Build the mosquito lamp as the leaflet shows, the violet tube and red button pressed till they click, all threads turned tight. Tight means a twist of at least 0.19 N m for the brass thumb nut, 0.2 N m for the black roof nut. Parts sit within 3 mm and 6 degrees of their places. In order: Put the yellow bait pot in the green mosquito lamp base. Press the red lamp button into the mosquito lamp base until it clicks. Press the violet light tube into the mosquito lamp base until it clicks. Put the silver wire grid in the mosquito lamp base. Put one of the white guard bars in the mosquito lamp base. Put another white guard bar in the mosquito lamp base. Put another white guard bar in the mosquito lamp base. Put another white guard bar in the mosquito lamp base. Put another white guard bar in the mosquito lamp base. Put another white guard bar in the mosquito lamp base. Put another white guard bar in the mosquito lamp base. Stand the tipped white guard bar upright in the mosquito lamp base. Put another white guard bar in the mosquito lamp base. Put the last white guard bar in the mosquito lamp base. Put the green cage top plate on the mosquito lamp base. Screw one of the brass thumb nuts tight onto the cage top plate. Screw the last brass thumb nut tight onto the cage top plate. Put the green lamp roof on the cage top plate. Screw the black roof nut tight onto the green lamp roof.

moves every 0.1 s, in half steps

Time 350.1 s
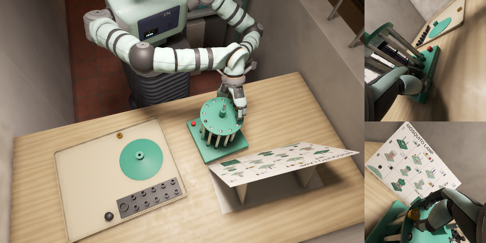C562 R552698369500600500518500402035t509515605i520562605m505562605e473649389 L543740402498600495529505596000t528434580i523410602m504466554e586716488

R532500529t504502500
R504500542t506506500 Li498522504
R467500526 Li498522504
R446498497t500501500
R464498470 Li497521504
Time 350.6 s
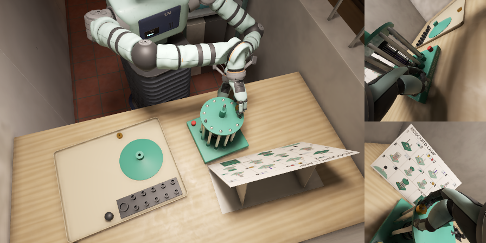C562 R551698375500600499518499402035t513517605i521565606m506563606e472647389 L543740402498600495529505596000t528434580i525410602m504466554e586716488

R499498457
R534498472
R549500501 Li498519504
R534500529t504502500 Li499518504
R506500543t507506500 Li499518504
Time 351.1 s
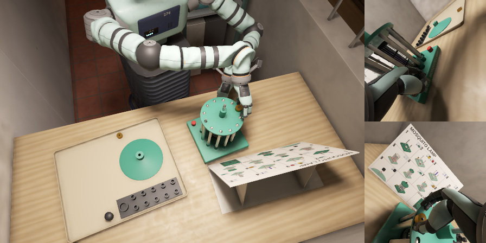C562 R556698372499600500518500402035t510514605i520562605m505562605e477651393 L543740402498600495529505596000t528434580i524410603m504466554e586716488

R468500524 Li499517504
R444496495t501501500
R462498469
R497498456 Li498517504
R533498474 Li498516504
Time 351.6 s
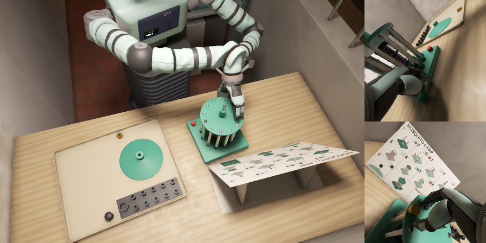C562 R550698370500600500518500402033t513517605i520562605m505562605e471649387 L543740402498600495529505596000t528434580i524410603m504466554e586716488

R551500501
R534500529
R504500542t506506500 Li499516504
R466500524t502503500e476474483 Li499516504
R444498495t500501500e455478465 Li498515504
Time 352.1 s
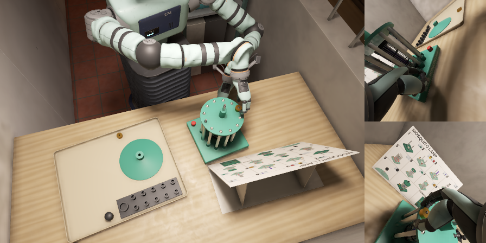C562 R554698376500600499518499402035t513517605i520562605m506566606e475648391 L543740403498600495529505596000t528434580i525408603m504466554e586716488

R464498470e471498475
R499496457
R532498471
R549500501 Li498515503
R532500529
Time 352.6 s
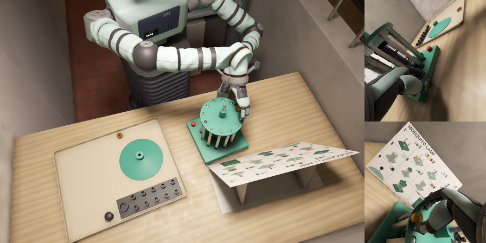C562 R555698370499600500518500402038t508512605i520562605m505562605e476650391 L543740403498600496529505596000t528434580i524408602m504466554e586716488

R504500542t506506500
R468498524t502502500 Li498517503
R446498497
R462500469
R491500454 Li497518504
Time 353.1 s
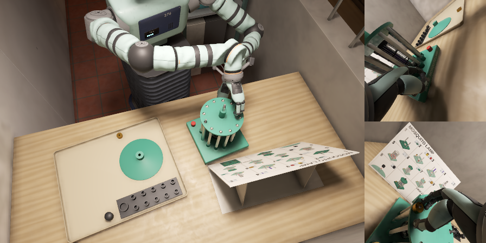C562 R549698373500600500518500402033t513517605i521563606m506562605e471648387 L543740402498600496529505596000t528434580i524408601m504466554e586716488

R505498468
Li498518504
hold
hold
hold
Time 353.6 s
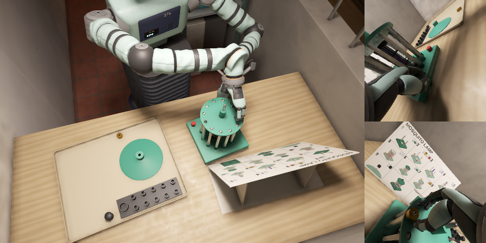C562 R550698369500600500518500402033t513516605i520562605m505562605e471649387 L543740402498600496529505596000t528434580i524408601m504466554e586716488

hold
Rt500501499
R504500499 Li497518505
R524500504
R543498511 Li498519505
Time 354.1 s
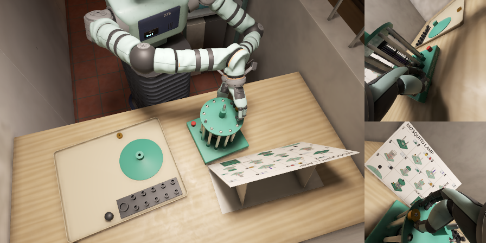C562 R552698369500600500518500402035t509515604i520562605m505562605e473650389 L543740402498600496529505596000t528434580i523408602m504466554e586716488

R531498531t504503500 Li499517505
R506500543t506506500
R470498525t502502500
R444496495
R462498469m499495499
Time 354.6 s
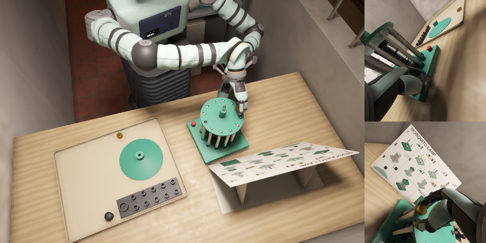C562 R553698375500600499518499402035t513517604i521564606m506566606e472648388 L543740403498600495529505596000t528434580i525407602m504466554e586716488

R494498457 Li497518504
R517498483 Li498518504
R522502514502494501500
R513500517500466500500 Li498517503
R504502506500434500500t500500501
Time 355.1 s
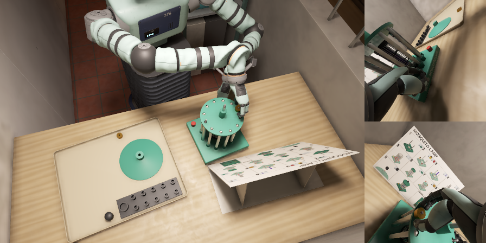C562 R553698373499600500529500404032t513517604i520562605m505562605e471650387 L543740403498600495529505596000t528434580i525407602m504466554e586716488

R497500497503418499500 Li497517504
R495500496503416499500 Li497518504
R498500499501416498500
R500498500501422498500
R499498497500452500500 Li498518504
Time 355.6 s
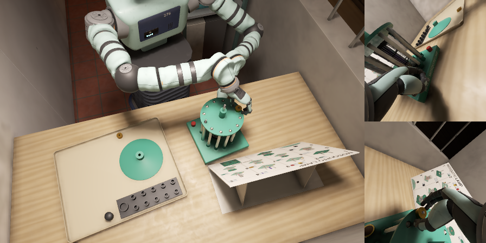C562 R553698373499600500584501446032t513517605i520562605m505562605e459660377 L543740402498600496529505596000t528434580i524408602m504466554e586716488

R499498497500484500500
hold
hold
R499500497501502498500t500504500i500497500m500497500
Rt500506500i500494500m500495500
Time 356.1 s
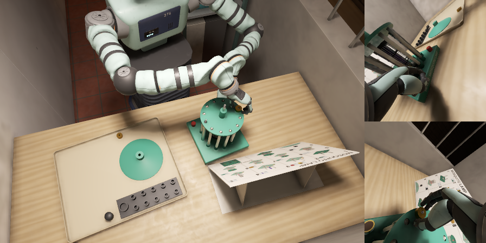C562 R553698372500600500591500458029t513519605i520560605m505560605e458662376 L543740402498600496529505596000t528434580i524408602m504466554e586716488

R501500498500502500500t500507500
R501500498500504500500t500506500i500494500m500495500 Li499518505
R498498499500504500500t500501499i500494500m500495500
R498500499500504500500t500500499i500494500m500495500
R501500498t500504499i499498499m501500500
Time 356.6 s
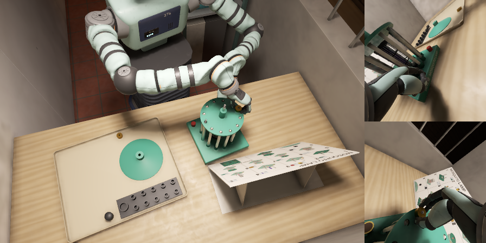C562 R553699372500600500589500455020t513521605i521554606m505554606e458661376 L543740402498600495529505596000t528434580i525407602m504466554e586716488

R498498499500506500500t501515497i498494498m500496498e506490502
R498498499500530500500t502526492i498491497m500492496 Li498518504
R499498497500554500500t504530487i498486495m499488494
R501498498500568500500t504529488
R499498497500576500500t506529488i497485495m499487494 Li498518504
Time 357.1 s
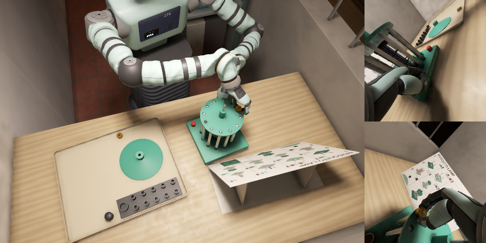C562 R553699372500600501563500422015t508526604i521552605m505554605e463655380 L543740402498600496529505596000t528434580i524407602m504466554e586717488

R499498497500578500500t508528488i497486495m500486494 Li498519504
R499498496500578500500t511527488
R499498497500578500500
R498498499499578502500t515527488
R499498502499578502500t517527488 Li498519504
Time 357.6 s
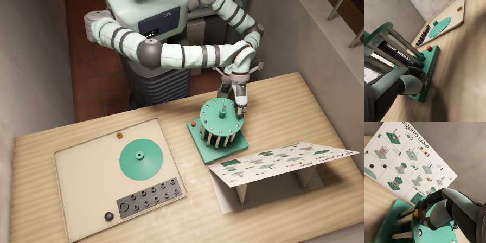C562 R553699372500600501494501400011t503528603i522551605m506552604e478650393 L543740402498600496529505596000t528434580i524407602m504466554e586717488

R501496503500574500500
R501496503500546500500t520526489i495486494
Rt512523490i497488495m499492496 Li500519504
hold
hold
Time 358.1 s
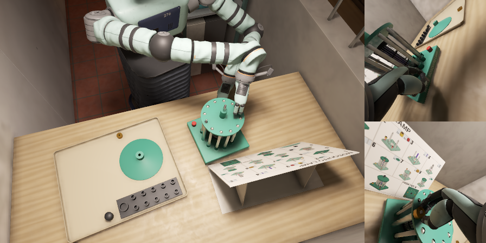C562 R553699372500600500467500406006t502532602i521551605m505549603e486652403 L543740402498600495528505596000t528434580i522408602m504466554e586717488

Li501519504
Rt513522491i496485495m499490496
Li502518504
R500498500500500500500
Li502518505
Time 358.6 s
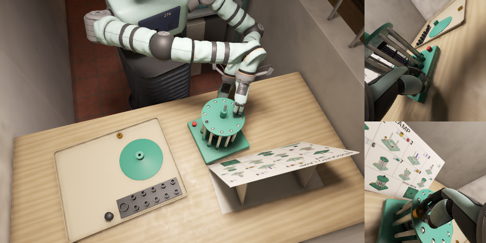C562 R553699372500600499466499406001t503535601i520552606m504545603e486652404 L543740402498600495528505596000t528434580i523408602m504466554e586717488

Rt513522491i497483494m500493497 Li502518505
hold
Li503518504
Rt513522490i496483493m500492496e503512499
R500500500e500520494 Li503517504
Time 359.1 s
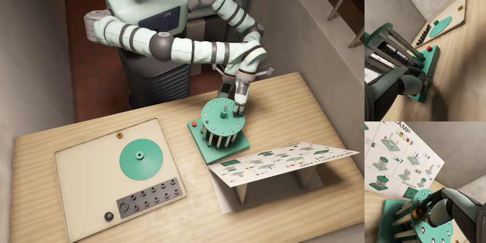C562 R553699372500600499466499406000t502536601i522551606m504544603e486653403 L544740402498600495528505596000t528434580i523408602m504466554e586717488

Re501530492
Re503536492 Li503517504
Rt513522490e503534497
R501500498503500499500t512516493i496487495m500496497
R503498499503502499500t511500500i498499498m501507501
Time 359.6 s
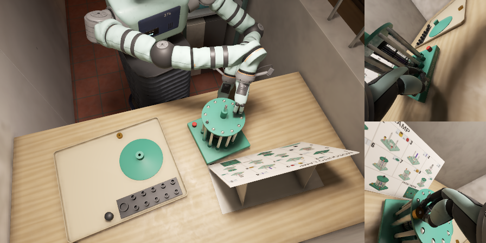C562 R553698372500600500465500406000t502535601i521551606m504544603e486660401 L544740402498600495528505596000t528434580i524407602m504466554e586716488

Rt511484503i499509499m501517502 Li502517503
R500500500502502501500t511480503i500512500m501518503
R500496500502500501500t513480502i500512500m501514501 Li502518503
R500490500500496500500t511487500i499506500m501506500
R498476499t503496500m500501500 Li501519504
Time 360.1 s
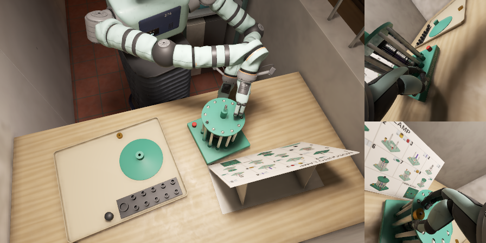C562 R554697372500600500466500406039t516512604i520564605m506564605e487659403 L544740402498600495528505596000t528434580i526407601m504466554e586716488

R494458500t498501500
R491432501502496501500t497503500 Li500518505
R490410498502494501500
R475408497501488498500e469444480 Li500520505
R452424497501478498500e433430439 Li499520505
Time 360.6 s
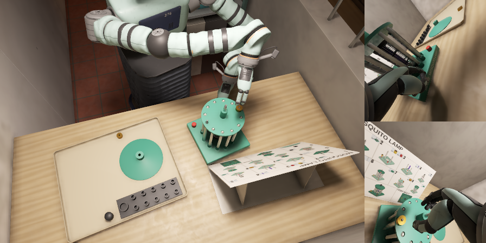C562 R550677372501600500473500404036t513515604i520564605m505563605e484648402 L544740402498600495528505596000t528434580i526406601m504466554e586717488

R425462494500466500500e403450410
R407500494502456501500 Li498521505
R398530493502452501500
R400546494502452501500
R405556498501452503500 Li498520504
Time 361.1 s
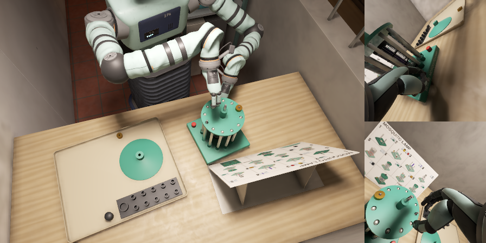C562 R525681370501600499515499401036t513515604i520564605m505563605e453646377 L543740402498600495528505596000t528434580i526408602m504466554e586717488

R405558498501454503500e390584445 Li497520504
R406558496504454501500e385592458
R406558496504452501500e382592474
R406560496501452503500e378590490
R406560496501454503500e374586508
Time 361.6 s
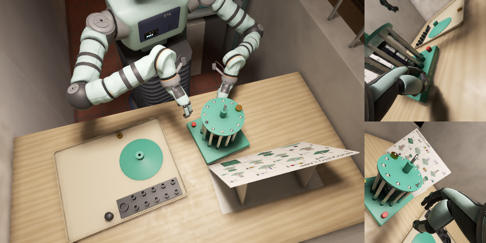C562 R499697369501600500557500418036t513515604i520564605m505563605e420670367 L543740402498600495529505596000t528434580i525408602m504466554e586717488

R408558496502454501500e372580524 Li497519504
R407558498502452501500e373580539
R408558496500454500500e377570553
R408556494500454500500e381548565
R410556497499452502500e389530572
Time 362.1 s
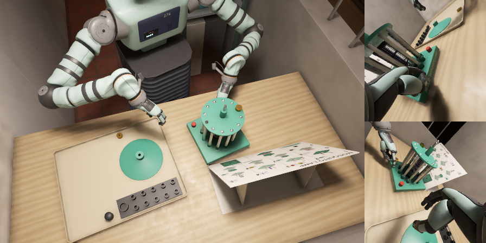C562 R474712368501600501587499450036t513515604i520564605m505563605e385688380 L543740402498600495529505596000t528434580i525408602m504466554e586717488

R410556497499452502500e402520577
R408558496501454503500e417516576
R408558496501454503500e434516572
R412556496499454502500e449522564
R414554497499454502500e462524557 Li497518505
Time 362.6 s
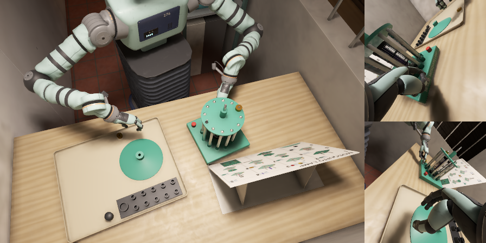C562 R448728367501600500600499492036t513515604i520564605m505563605e363694400 L543740402498600495529505596000t528434580i524408602m504466554e586717488

R424548498501460503500
R437540498501466503500
R453532500499474502500 Li497517504
R468522501499482502500 Li497519504
R483510500501490503500
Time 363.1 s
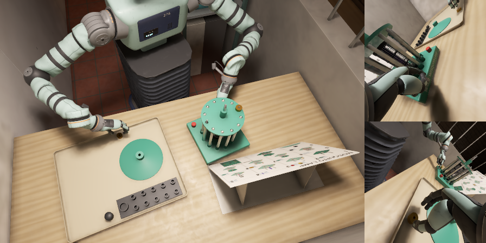C562 R434737367501600500599499517036t513515604i520564605m505563605e359698409 L543740402498600495529505596000t528434580i524408603m504466554e586717488

R496502501501496503500
hold
Li498518503
R502498501
Li498516503
hold
R504498501
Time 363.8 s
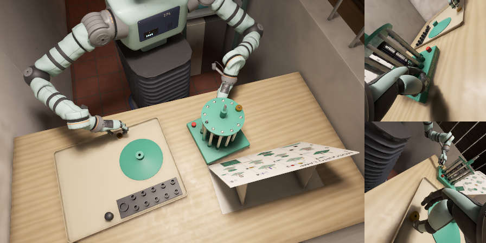C562 R434737367500600501598499518036t513515604i520564605m505563605e359698409 L543740402498600495529505596000t528434580i524408602m504466554e586717488

hold
hold
R503514499
R503530499497500501500
R503528499
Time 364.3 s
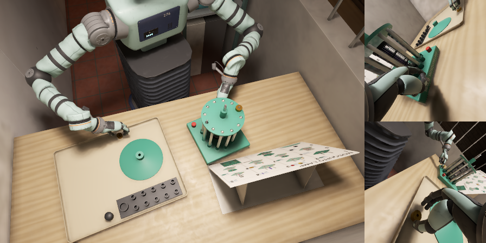C562 R434741367500600500598500518036t513515604i520564605m505563605e359700409 L543740402498600496529505596000t528434580i524408602m504466554e586717488

R502522501
R502512501
hold
hold
hold
Rt500504500i500496500m500495500
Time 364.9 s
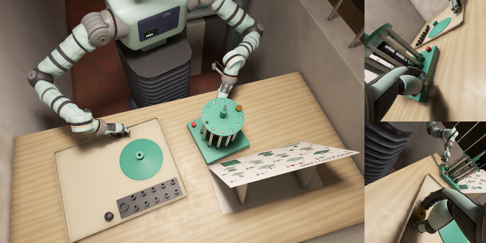C562 R434744367500600500598500518036t513515604i520564605m505563605e360702410 L543740402498600496529505596000t528434580i524408602m504466554e586717488

hold
Ri500496500m500495500
Rt500503500i500496500m500495500 Li499517504
Rt500503500i500496500m500495500
Ri500496500m500495500
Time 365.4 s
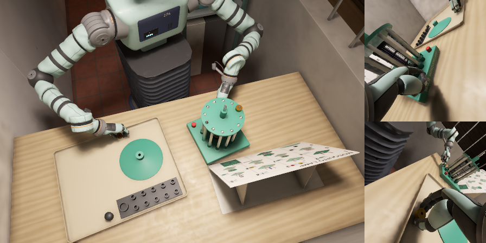C562 R434744367500600500598500518023t513520604i520557605m505554605e360702410 L543740402498600496529505596000t528434580i524408602m504466554e586717488

Rt500503500i500496500m500495500
Rt500503500i500496500m500495500
Rt500499500i500496500m500500499 Li498517505
Ri500496500m500501499
Rt500504500i500500499m500497499
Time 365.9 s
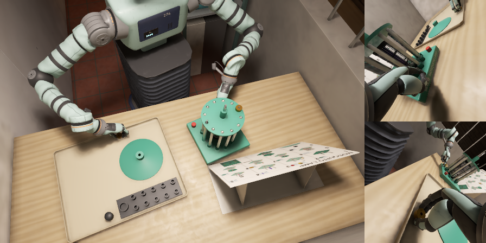C562 R434744367500600500598500518021t513519604i520552605m505552605e360702410 L543740402498600496529505596000t528434580i524407602m504466554e586717488

Rt500509498i500499499m500495499 Li498516504
R502484501t500506499i500501500m500496500 Li498517504
R504458499t500505499i500499500m500497499
R520436497500498500500i499498499
R544422495t500506499i499496499m500495498e516464455 Li498516504
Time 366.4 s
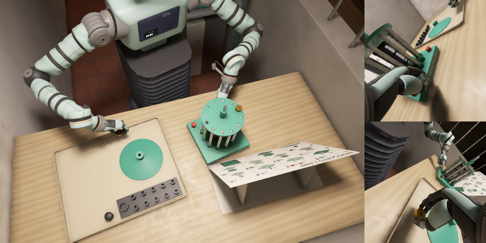C562 R437734366500600500598500519018t513521604i520553605m505551605e360697407 L543740402498600496529505596000t528434580i524407602m504466554e586717488

R567424492500496500500e532470441
R584436490500494500500t501508498e551480429
R594444487t501509498e565490426
R598448489501496498500
R599448491501494498500m500495498 Li498516504
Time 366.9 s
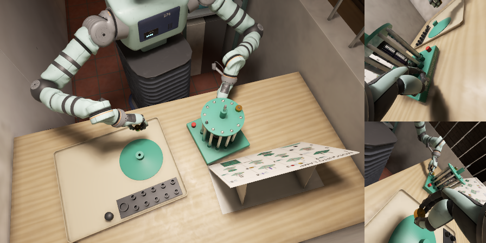C562 R461718363499600500597501523018t513521604i520553605m505551605e374692388 L543740402498600496529505596000t528434580i525407602m504466554e586717488

R601448492501494498500
R601448492500494500500
R600450494500494500500
R600450494499494497500
R599448496499494497500
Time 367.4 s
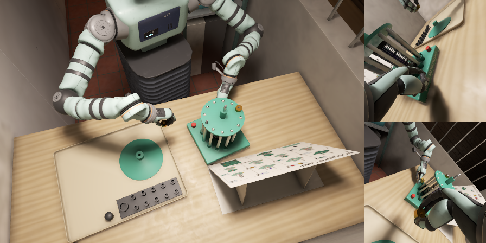C562 R488704361499600500596501529018t513521604i520553605m506551605e400687373 L543740402498600496529505596000t528434580i525407602m504466554e586717488

R599448496 Li497517504
R599450496500496500500
R599450497501494498500e608474488 Li497518504
R596452499499494497500
R587462500498496499500 Li497519504
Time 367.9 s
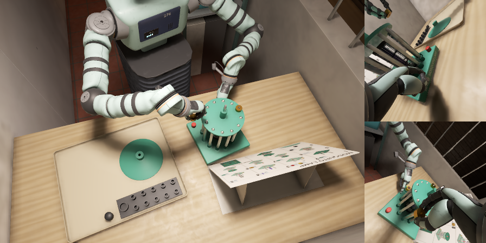C562 R514691360499600501594501533018t513521604i520553605m506551605e428679368 L543740402498600496529505596000t528434580i524406601m504466554e586717488

R575478499498496499500
R553496500
R527514501
R508520501 Li497520504
hold
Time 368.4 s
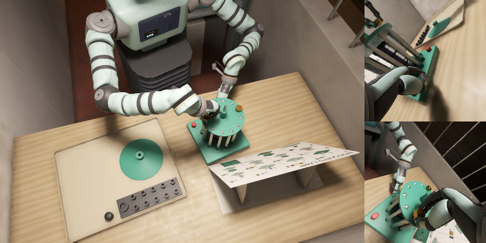C562 R523692360499600500594501534018t513521604i520553605m506551605e440677369 L543740402498600496529505596000t528434580i524407601m504466554e586717488

R500502500
Li498519505
hold
R503502499 Li498520505
R506506494
R505508493 Li498521505
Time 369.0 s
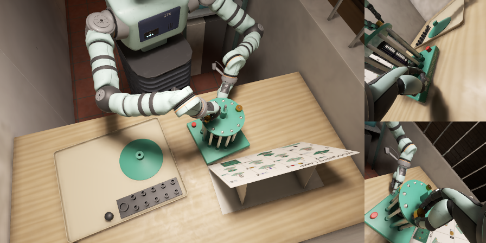C562 R524693359500600500594500534018t513521604i520553605m506551605e440678370 L543740402498600496529505596000t528434580i524407602m504466554e586717488

R501510496
R501512498500508500500
R500512500500522500500
R500512500500542500500
R500512500500562500500
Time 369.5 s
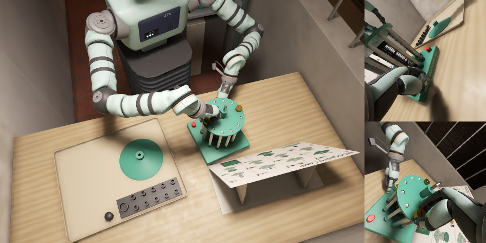C562 R524697359499600500599501511018t514521604i520553605m506550605e437680369 L543740402498600496529505596000t528434580i524407602m504466554e586717488

R500508500500574500500 Li498521504
R500504500500576500500e484488496
R500502500500572500500
R502502501500566500500
R502502501500548500500
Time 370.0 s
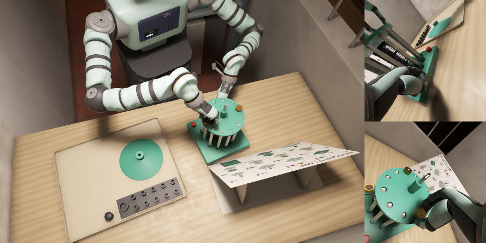C562 R524698359500600500587500452017t512521604i520552605m506550605e433675368 L543740402498600495529505596000t528434580i524408602m504466554e586717488

R502500501500522500500
hold
Li499519504
hold
R502502501502500501500t501504500i500499500m500497499
R502502501502502501500t500499500i500499500m500499500
R503502499496502494500i500501500m500501500
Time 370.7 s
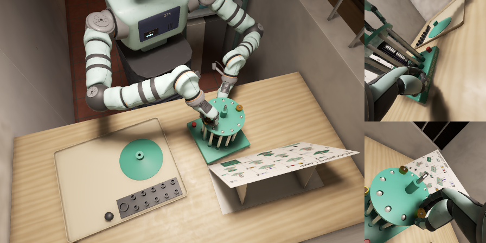C562 R524698359500600500582500442019t512520604i520552605m506550605e434674368 L543740402498600495529505596000t528434580i524409602m504466554e586717488

R505500498488498481500t500499500i500502500m500502500 Li498518504
R512496502487498478500t501499500i500503500m500503500 Li498518504
R522498510t501500500i500504500m500504500
R533500508t502499499i500507500m500510500
R540500495t503500499 Li499517504
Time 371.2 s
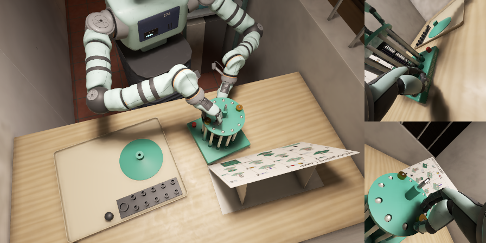C562 R529697360512599493581487443033t511511605i520557605m506556605e434677368 L543740402498600495529505596000t528434580i524409602m504466554e586717488

R532500477t503503499i500504500
R514500462t501505500i500502500
R490498462t499504500
R469500469
R459500485t493500500
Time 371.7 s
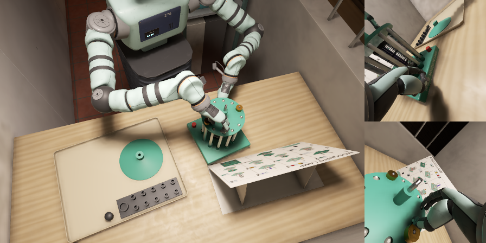C562 R531697353511599493581487443028t519521603i520561605m506562605e435678369 L543740402498600495529505596000t528434580i525407602m504466554e586717488

R459502508t491494501
R471502526t493489501
R489500536t498487502
R509500535t501489501
R525498526t504494501
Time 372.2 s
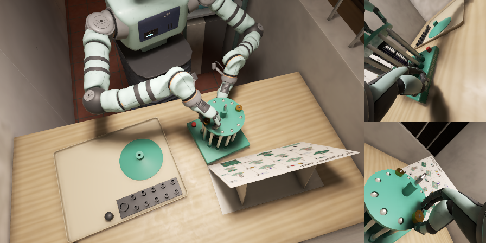C562 R526697358512599493581486443037t508512604i520561605m506562605e431678368 L543740402498600495529505596000t528434580i524408602m504466554e586717488

R532500512t504498500
R534500493t503500500
R527498478t502503500
R510498465t501504500
R490500462t499506500
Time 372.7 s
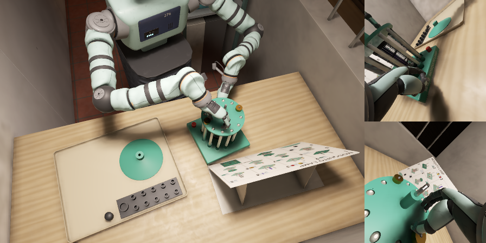C562 R533697356511599493581487443040t518509605i520561605m506562605e438677369 L543740402498600496529505596000t528434580i525407602m504466554e586717488

R469502468t495505500
R457502482t491502500
R457502506t488496500 Li496520505
R468502524t490489501
R487502536t495485502 Li496519504
